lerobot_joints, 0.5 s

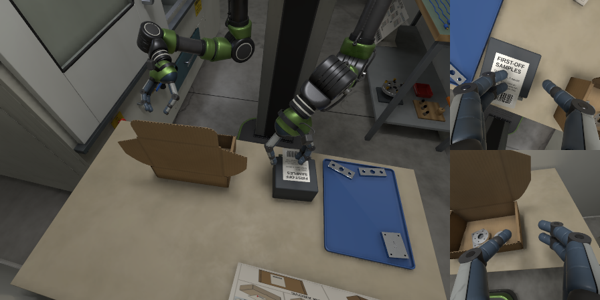R joints 52 -8 124 69 -107 45, 454 -396 956, 82 0 -57, 0 -100 0, 44, tips 0 -31 145, 12 30 147, -12 30 147. L joints -20 8 116 22 -84 130, 542 31 932, 29 6 -95, 35 -94 4, 57, tips 0 38 146, 12 -36 146, -12 -36 147. Torso joints 604. Base. Camera 916 -29 1472, -55 -18 -82, -25 97 -4
{"right_j1.pos": 52.2, "right_j2.pos": -8.1, "right_j3.pos": 123.9, "right_j4.pos": 69.0, "right_j5.pos": -107.5, "right_j6.pos": 45.0, "right_grip.pos": 35, "right_thumb_x.pos": 0.0, "right_thumb_y.pos": -31.0, "right_thumb_z.pos": 145.4, "right_index_x.pos": 11.5, "right_index_y.pos": 29.7, "right_index_z.pos": 146.8, "right_middle_x.pos": -11.5, "right_middle_y.pos": 30.0, "right_middle_z.pos": 146.5, "left_j1.pos": -20.2, "left_j2.pos": 8.3, "left_j3.pos": 116.0, "left_j4.pos": 21.7, "left_j5.pos": -83.7, "left_j6.pos": 130.2, "left_grip.pos": 45, "left_thumb_x.pos": 0.0, "left_thumb_y.pos": 37.8, "left_thumb_z.pos": 145.8, "left_index_x.pos": 11.5, "left_index_y.pos": -36.3, "left_index_z.pos": 146.5, "left_middle_x.pos": -11.5, "left_middle_y.pos": -36.0, "left_middle_z.pos": 146.6, "t1.pos": 604.1, "forward.pos": 0.0, "left.pos": 0.0, "turn_left.pos": 0.0}

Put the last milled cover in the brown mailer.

{"right_j1.pos": 52.2, "right_j2.pos": -8.1, "right_j3.pos": 124.0, "right_j4.pos": 69.0, "right_j5.pos": -107.5, "right_j6.pos": 45.0, "right_grip.pos": 35, "right_thumb_x.pos": 0.0, "right_thumb_y.pos": -31.0, "right_thumb_z.pos": 144.9, "right_index_x.pos": 11.5, "right_index_y.pos": 30.1, "right_index_z.pos": 146.9, "right_middle_x.pos": -11.5, "right_middle_y.pos": 30.0, "right_middle_z.pos": 147.1, "left_j1.pos": 1.0, "left_j2.pos": 16.3, "left_j3.pos": 104.1, "left_j4.pos": 33.6, "left_j5.pos": -91.8, "left_j6.pos": 106.7, "left_grip.pos": 45, "left_thumb_x.pos": 0.0, "left_thumb_y.pos": 37.5, "left_thumb_z.pos": 145.7, "left_index_x.pos": 11.5, "left_index_y.pos": -36.0, "left_index_z.pos": 146.4, "left_middle_x.pos": -11.5, "left_middle_y.pos": -36.0, "left_middle_z.pos": 146.7, "t1.pos": 604.1, "forward.pos": -0.1, "left.pos": -0.2, "turn_left.pos": 0.0}
